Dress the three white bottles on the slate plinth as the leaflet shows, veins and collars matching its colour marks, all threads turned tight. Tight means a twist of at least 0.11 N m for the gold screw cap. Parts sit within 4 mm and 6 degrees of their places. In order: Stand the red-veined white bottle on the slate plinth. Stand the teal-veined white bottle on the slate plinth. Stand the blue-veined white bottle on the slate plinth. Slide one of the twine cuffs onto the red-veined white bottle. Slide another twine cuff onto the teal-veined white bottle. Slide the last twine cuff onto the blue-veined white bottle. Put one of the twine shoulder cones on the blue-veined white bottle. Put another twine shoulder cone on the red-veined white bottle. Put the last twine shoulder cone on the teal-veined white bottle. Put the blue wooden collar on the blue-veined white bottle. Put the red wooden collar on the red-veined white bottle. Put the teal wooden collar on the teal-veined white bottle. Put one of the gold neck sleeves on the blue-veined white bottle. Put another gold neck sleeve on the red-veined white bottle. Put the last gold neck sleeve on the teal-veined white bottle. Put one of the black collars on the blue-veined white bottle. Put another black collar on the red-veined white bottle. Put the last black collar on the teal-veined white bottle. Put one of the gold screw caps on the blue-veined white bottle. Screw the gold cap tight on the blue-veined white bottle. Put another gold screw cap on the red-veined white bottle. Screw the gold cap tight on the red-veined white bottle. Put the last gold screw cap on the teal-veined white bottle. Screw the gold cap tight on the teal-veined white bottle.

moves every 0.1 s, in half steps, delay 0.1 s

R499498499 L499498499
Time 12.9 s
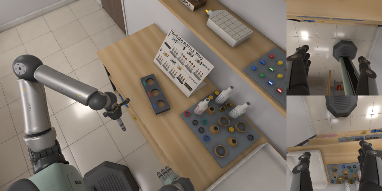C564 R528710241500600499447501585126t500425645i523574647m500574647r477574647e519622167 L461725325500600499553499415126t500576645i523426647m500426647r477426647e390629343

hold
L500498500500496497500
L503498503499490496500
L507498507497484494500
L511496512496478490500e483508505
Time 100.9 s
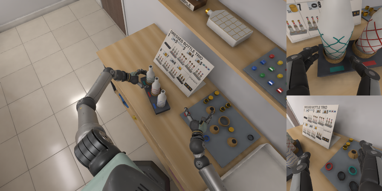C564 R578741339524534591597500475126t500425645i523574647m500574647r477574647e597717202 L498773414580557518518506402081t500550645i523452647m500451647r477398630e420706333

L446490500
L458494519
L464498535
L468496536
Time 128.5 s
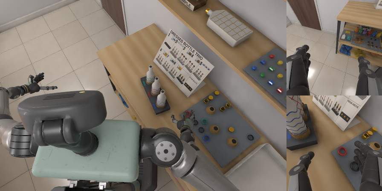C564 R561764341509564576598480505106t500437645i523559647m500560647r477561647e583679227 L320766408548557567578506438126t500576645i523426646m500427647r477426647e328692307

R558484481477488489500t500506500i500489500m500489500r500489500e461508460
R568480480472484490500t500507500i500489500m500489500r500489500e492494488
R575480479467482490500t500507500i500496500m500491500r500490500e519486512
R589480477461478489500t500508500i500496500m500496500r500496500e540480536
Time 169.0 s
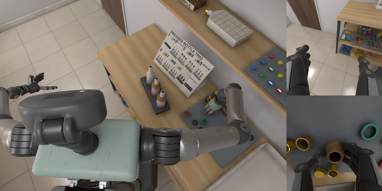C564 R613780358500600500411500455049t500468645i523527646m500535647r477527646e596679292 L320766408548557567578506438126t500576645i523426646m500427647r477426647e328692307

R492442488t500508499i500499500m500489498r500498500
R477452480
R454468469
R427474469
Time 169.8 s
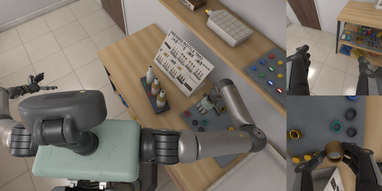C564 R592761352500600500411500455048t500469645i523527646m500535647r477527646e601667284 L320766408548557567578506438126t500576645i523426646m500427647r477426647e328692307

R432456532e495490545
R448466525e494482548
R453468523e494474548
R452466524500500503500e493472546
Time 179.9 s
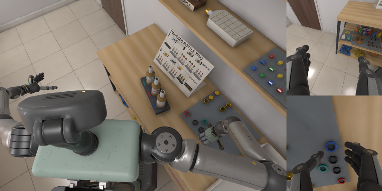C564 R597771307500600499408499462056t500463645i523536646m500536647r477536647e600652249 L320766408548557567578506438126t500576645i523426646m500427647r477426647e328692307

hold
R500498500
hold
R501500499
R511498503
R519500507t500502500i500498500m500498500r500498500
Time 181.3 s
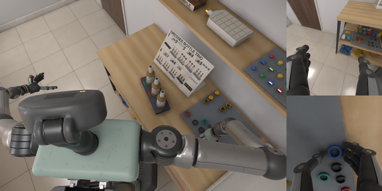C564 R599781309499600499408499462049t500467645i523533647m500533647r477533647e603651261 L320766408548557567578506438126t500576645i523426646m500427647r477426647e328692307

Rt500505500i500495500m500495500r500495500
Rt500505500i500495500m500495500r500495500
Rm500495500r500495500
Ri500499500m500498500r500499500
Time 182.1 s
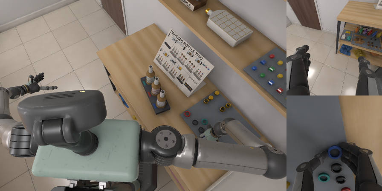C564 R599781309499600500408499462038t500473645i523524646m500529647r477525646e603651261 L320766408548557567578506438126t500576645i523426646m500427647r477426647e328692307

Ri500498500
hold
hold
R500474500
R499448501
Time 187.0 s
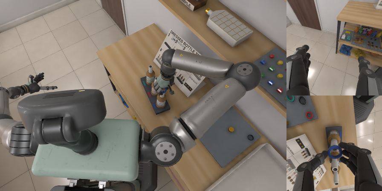C564 R526722368498600501407499462037t500474645i523522646m500529647r477522646e583623325 L320766408548557567578506438126t500576645i523426646m500427647r477426647e328692307

R501526499t500504499m500494499
R500530497i500501500
R502538496
R503546497t500503499e502538511
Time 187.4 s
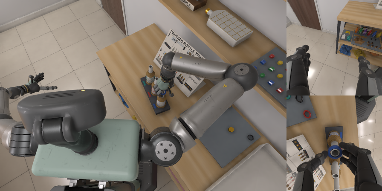C564 R526729368498600501407498462037t500474645i523522646m500529647r477522646e583626327 L319766408548557567578506438126t500576645i523426646m500427647r477426647e328692307

R503548497503500500500e502544511
R503540497t500501500m500498500e502538509
R503526497t500499501m500503501e498522507
R503514497t500498501m500504501r500501500
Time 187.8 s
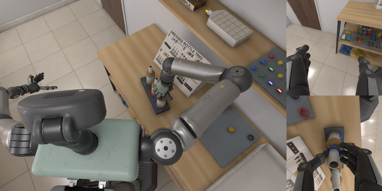C564 R526738368498600502408499462032t500476644i523523646m500525646r477522646e583634329 L319766408548557567578506438126t500576645i523426646m500427647r477426647e328691307

Rt500497501i500501500m500502500
Rt500498500i500502500r500502500
Rt500498500m500501500r500502500
Rt500495500i500505500m500504500r500505500
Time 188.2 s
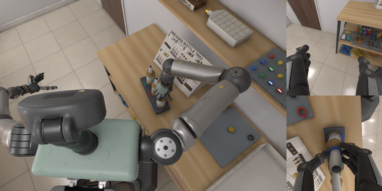C564 R526740368498600502408499462040t500473645i523523646m500531647r477523646e583635329 L319766408548557567578506438126t500576645i523426646m500427647r477426647e328692307

Rt500493499i500507500m500505499r500508500
Rm500503499
Ri500505500
Rt500498500i500503501m500498500
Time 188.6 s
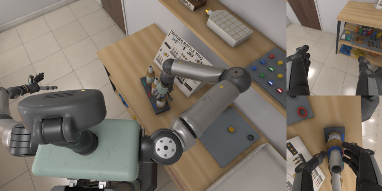C564 R526740368498600502408499462049t500468645i523529646m500535647r477530646e583635329 L319766408548557567578506438126t500576645i523426646m500427647r477426647e328692307

R501482499
R501456499t500499500i500502500m500499500r500502500
R500434497t500496500i500504500m500503500r500504500
R502422496m500503500
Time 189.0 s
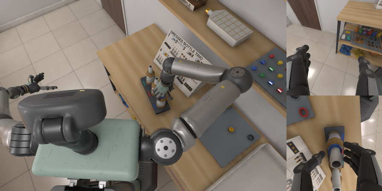C564 R527736368498600502408499462049t500466645i523532647m500533647r477532646e584633328 L319766408548557567578506438126t500576645i523426646m500427647r477426647e328692307

R513426494497500500500
R529438487
R552462480e527490455
R574482472499500499500e536504441
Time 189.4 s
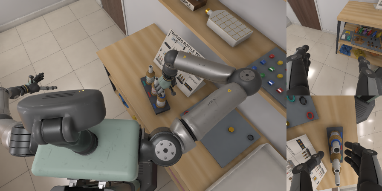C564 R529721367498600502407498462055t500463645i523536646m500536647r477535646e587627322 L319766408548557567578506438126t500576645i523426646m500427647r477426647e328692307

R588512467e541524434
R594540464e541538431
R591564464
R581578468499500499500
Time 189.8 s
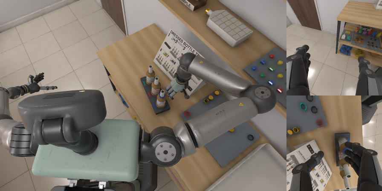C564 R547722361498600501407498462055t500463645i523536646m500536647r477535646e596632306 L320766408548557567578506438126t500576645i523426646m500427647r477426647e328692307

R571588471
R564596475500500497500e513550472
R555598478e508550479
R552604477500502497500e505548488 Le501502501
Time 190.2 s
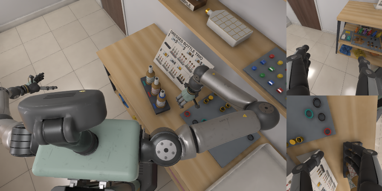C564 R563741355498600500408498462055t500463645i523536646m500536647r477535646e601643297 L320766408548557567578506438126t500576645i523426646m500427647r477426647e328691307

R541598482
R528588489
R516570494501500499500e493528517
R506550497
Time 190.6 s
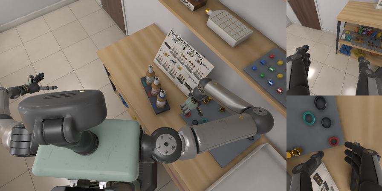C564 R572763352499600499407499463055t500463645i523536646m500536647r477535646e601651296 L320766408548557567578506438126t500576645i523426646m500427647r477426647e328692307

R500526497
hold
hold
hold
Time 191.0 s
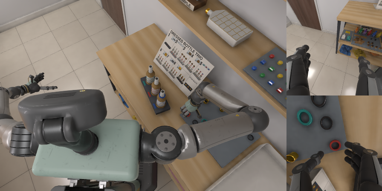C564 R572771352499600500407499462055t500463645i523536646m500536647r477535646e600654298 L320766408548557567578506438126t500576645i523426646m500427647r477426647e328692307

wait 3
R499500499
hold
hold
R499514496t500501500i500499500m500499500
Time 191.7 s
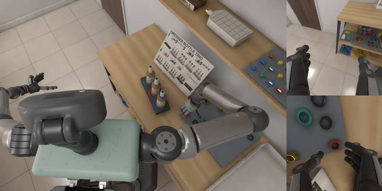C564 R572771352499600500407499463055t500463645i523536646m500536647r477535646e600654298 L320766408548557567578506438126t500576645i523426646m500427647r477426647e328692307

R496530493
R497540494t500504500i500498500m500498500r500498500
R500540497t500501500i500499500r500499500
R501530499t500504500i500496500m500495500r500496500
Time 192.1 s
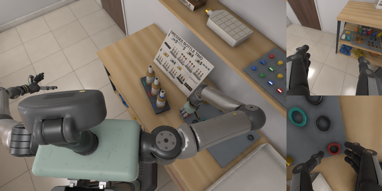C564 R571778351499600500407499463053t500464645i523535646m500535647r477535646e599656301 L320766408548557567578506438126t500576645i523426646m500427647r477426647e328692307

R503520497t500506500i500493500m500493500r500493500
Rt500510500i500490500m500495500r500490500
Rt500505500i500495500m500495500r500495500
Rt500505500i500495500m500495500r500495500
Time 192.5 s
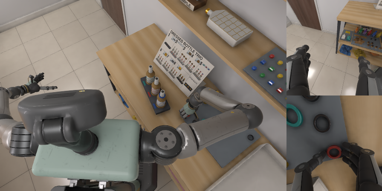C564 R572781351499600500407499463041t500470645i523528647m500529647r477528646e598658303 L320766408548557567578506438126t500576645i523426646m500427647r477426647e328692307

Rt500501500i500499500m500498500r500499500
R501496499t500504499i500498499m500497499r500498499
R501476499t500507498i500497499m500496499r500498499
R497450500
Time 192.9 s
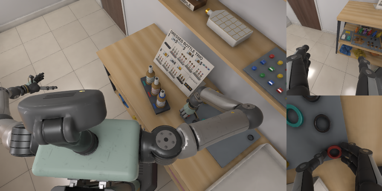C564 R572780351499600500407499463039t500472645i523525646m500528647r477525646e599658302 L320766408548557567578506438126t500576645i523426646m500427647r477426647e328692307

R488422505t500507498m500495499r500498500
R481402512t500506499i500498500m500494499r500498500
R470396521m500493499e503468500
R460394530499500501500e497466521
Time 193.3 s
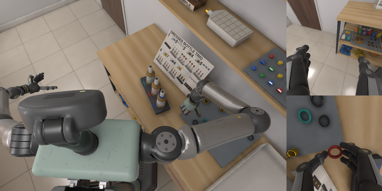C564 R569762353499600500407500463037t500474644i523523646m500529647r477523646e601653297 L320766408548557567578506438126t500576645i523426646m500427647r477426647e328692307

R454396536i500499500m500492498r500499500
R451398538m500491498
R448402538
R444404539e476448557
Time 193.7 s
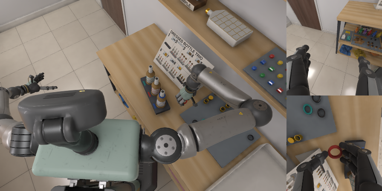C564 R559740361499600500407499463037t500474644i523522646m500529647r477522646e599647302 L320766408548557567578506438126t500576645i523426646m500427647r477426647e328692307

R441408542e467422562
R441410545e458414561
R436412549499498501500e450416561
R435420550t500497501i500503501m500500501r500502501e443424559
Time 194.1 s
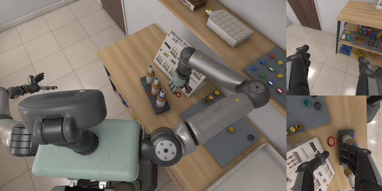C564 R546719371500600500407500463027t500478644i523521646m500522645r477522646e593632314 L320766408548557567578506438126t500576645i523426646m500427647r477426647e328692307

R430428554e433426560
R441446548e440444550
R470474524
Rm500501500
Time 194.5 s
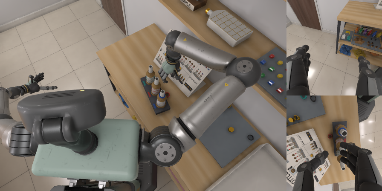C564 R532706381499600499408499462031t500475645i523524646m500523647r477523646e580617325 L319766408548557567578506438126t500576645i523426646m500427647r477426647e328692307

hold
R504500496t500499500i500501500m500501500r500501500
R504514502500490500500t500496500i500504500m500505500r500505500
R508536506500474500500t500492500i500508500m500508500r500508500
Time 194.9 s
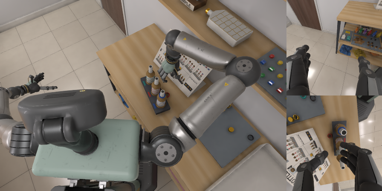C564 R532706381499600499408499461032t500474645i523524646m500524647r477524646e579616326 L320766408548557567578506438126t500576645i523426646m500427647r477426647e328692307

R515552511501458499500t500489500i500510500m500511500r500511500
R523562517501446499500i500509500r500509500
R530568522501440499500
R531570523501438501500
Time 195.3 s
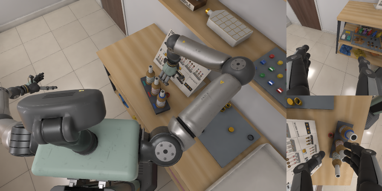C564 R535719385500600499426499432052t500465645i523534647m500534647r477534646e578620329 L319766408548557567578506438126t500576645i523426646m500427647r477426647e328692307

R527568521501440501500t500498500e499546520
R523568517501440499500e502558520
R519572512501440499500e498550518
R515576508503438500500e496550517
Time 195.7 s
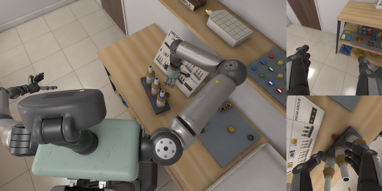C564 R540734390500600499465498406055t500463645i523536647m500535647r477536646e578630333 L319766408548557567578506438126t500576645i523426646m500427647r477426647e328692307

R508574503503438500500e493546517
R503574497501438499500e488542519
R499576493501438499500e492548515
R495576491501440499500 Le501500504
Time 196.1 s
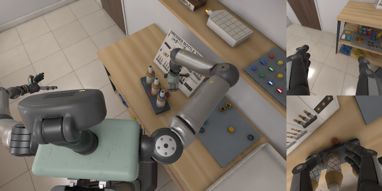C564 R541752391500600499511499401055t500463645i523536647m500535647r477536646e577640337 L320766408548557567578506438126t500576645i523426646m500427647r477426647e328692307

R495574491500442500500e488548513 Le500502503
R496572490500442500500e487550512
R499560493501456501500e487536512
R500544494503480500500
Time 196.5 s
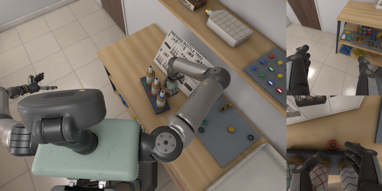C564 R540768389500600499552499415055t500463645i523536647m500535647r477536646e574650340 L319766408548557567578506438126t500576645i523426646m500427647r477426647e328691307

R500524497
hold
R501500499500500500500
hold
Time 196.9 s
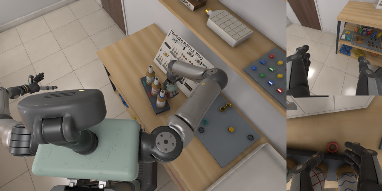C564 R540773389500600500556499417055t500463645i523536647m500535647r477536646e573654341 L319766408548557567578506438126t500576645i523426646m500427647r477426647e328692307

R503498497t500499500m500501500r500501500
R503488489497504500500t500496500i500504500m500505500r500504500
R504476475494508500500t500492500i500508500m500508500r500508500
R506466462489514497500t500489500i500511500m500511500r500511500
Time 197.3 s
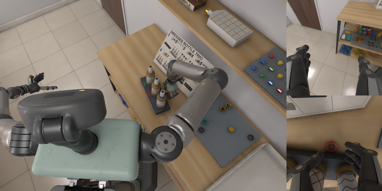C564 R540771388501600498555498417059t500461645i523537647m500538647r477537646e573653340 L319766408548557567578506438126t500576645i523426646m500427647r477426647e328692307

R510462457483520493500t500488500i500512500m500512500r500512500
R508472464479526489500t500488500i500511500m500511500r500511500
R506494471474530486500
R504512483479522489500t500495500
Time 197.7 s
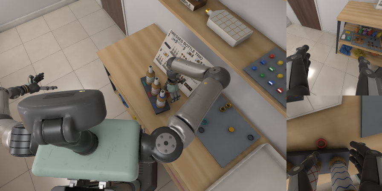C564 R542765379506599484540483410084t500449645i523551647m500551647r477551647e574650340 L319766408548557567578506438126t500576645i523426646m500427647r477426647e328692307

R503524492
R504518496499502499500
hold
R501500499
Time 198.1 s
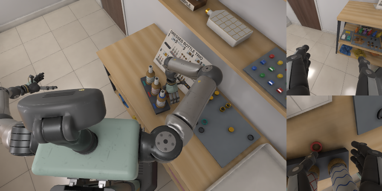C564 R542769378508597477532476408089t500446645i523553647m500553647r477553647e569653344 L319766408548557567578506438126t500576645i523426646m500427647r477426647e328692307

hold
hold
R501512499
R500530500
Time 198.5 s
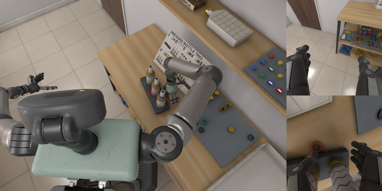C564 R542769378508597477532476408089t500446645i523553647m500553647r477553647e568653344 L319766408548557567578506438126t500576645i523426646m500427647r477426647e328692307

R500540500
R501540499
R503532497
R502524496
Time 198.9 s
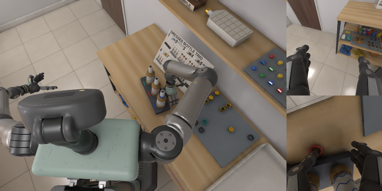C564 R542778378508597477532476409089t500446645i523553647m500553647r477553647e566658346 L319766408548557567578506438126t500576645i523426646m500427647r477426647e328692307

R509516489
R517514480
R524514473r500498502
R530512471
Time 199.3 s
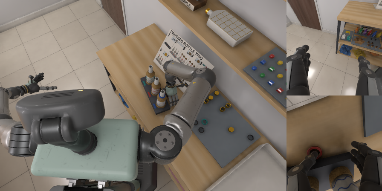C564 R543779377508597475532474409089t500446645i523553647m500553647r477554645e565660346 L319766408548557567578506438126t500576645i523426646m500427647r477426647e328692307

R527512473
R518500484r500499500
R509500489
hold
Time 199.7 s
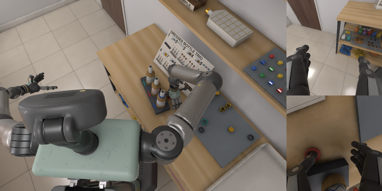C564 R548780373508597477532476408090t500445645i523553647m500553647r477553647e570660342 L320766408548557567578506438126t500576645i523426646m500427647r477426647e328692307

hold
Rr500501500
R503498497t500501500i500499500m500499500r500499500
R503482497t500504500i500496500m500496500r500496500
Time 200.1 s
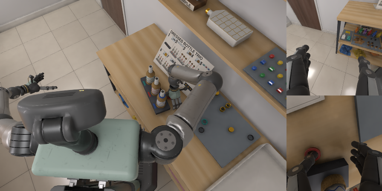C564 R548780373508597478532476408090t500445645i523553647m500553647r477553647e571660342 L319766408548557567578506438126t500576645i523426646m500427647r477426647e328692307

R501458499501498501500t500508500i500492500m500493500r500493500
R495438507508490506500t500511500i500490500m500490500r500490500e522456488
R492430515515480511500t500510500i500489500m500489500r500489500
R488446529518478511500i500490500m500489500r500489500
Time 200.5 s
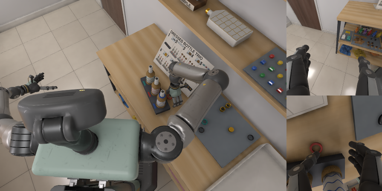C564 R547770374506598482538481409075t500453645i523545647m500545647r477545647e574654339 L319766408548557567578506438126t500576645i523426646m500427647r477426647e328692307

R483468544518478508500t500506500i500495500m500495500r500495500
R482496546517480507500t500505500i500496500m500496500r500496500
R486522539514482506500t500499500i500497500m500497500r500497500
R493536522510488505500t500502500i500495500m500495500r500495500
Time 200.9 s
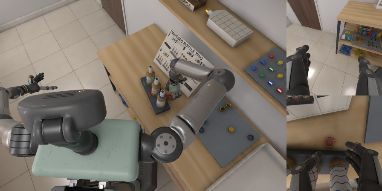C564 R543766383502600495553495415061t500459645i523538647m500538647r477537647e577649337 L319766408548557567578506438126t500576645i523426646m500427647r477426647e328692307

R500536506507494502500t500502500i500499500m500499500r500499500e500534497
R503524497t500502500i500499500m500499500r500499500e503530495
Rt500506500i500498500m500498500r500499500
Rt500503500i500501500m500501500r500501500
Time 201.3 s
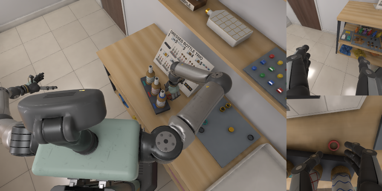C564 R543773385501600499557499418058t500460645i523535647m500535647r477535647e577655337 L320766408548557567578506438126t500576645i523426646m500427647r477426647e328692307

Rt500502500
R501500499i500499500m500499500r500499500
R501512499t500501500i500499500m500499500r500499500
R501528499t500504500i500497500m500497500r500497500
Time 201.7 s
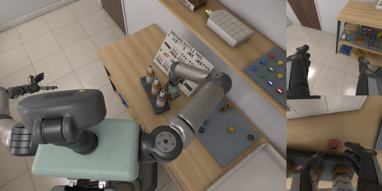C564 R543773386501600499556499417055t500462645i523535647m500535647r477535647e577655337 L319766408548557567578506438126t500576645i523426646m500427647r477426647e328692307

R503538500t500502500i500498500m500498500r500498500
R501542499t500502500
R501534499
R502524496t500504500i500496500m500496500r500496500
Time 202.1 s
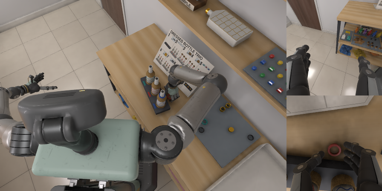C564 R543781386500600499556499417051t500464645i523533647m500533647r477533647e575660338 L319766408548557567578506438126t500576645i523426646m500427647r477426647e328692307

R501512499t500505500i500495500m500495500r500495500
Rt500505500i500495500m500495500r500495500
Rt500505500i500495500m500495500r500495500
Rt500505500i500495500m500495500r500495500
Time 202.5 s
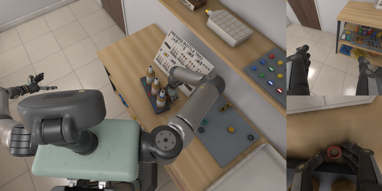C564 R543783386500600499556499417043t500468645i523529647m500529647r477530647e574662339 L319766408548557567578506438126t500576645i523426646m500427647r477426647e328692307

Rt500505500r500495500
Rt500502500i500499500m500499500r500499500
Rt500505498i500499499m500497499r500499499
Rt500508498i500498499m500495499r500499499
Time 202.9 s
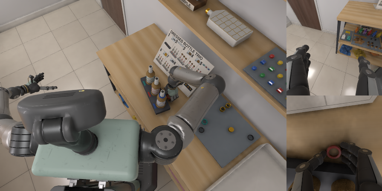C564 R542783386500600499557499418039t500470645i523525647m500527647r477527647e574662339 L319766408548557567578506438126t500576645i523426646m500427647r477426647e328692307

Rr500498499
Ri500497500m500494499r500497500
Rm500495499
Ri500498500
